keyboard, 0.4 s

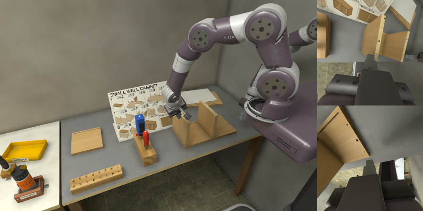R 499 764 950, -26 94 -21, 96 27 6, 0. L 91 614 791, 21 87 45, 87 -38 32, 0. Base. Camera 1659, -1 57 82, 100 2 0

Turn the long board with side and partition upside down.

R> a2 f14 w2 L> d2 f46 w4 i1 l3
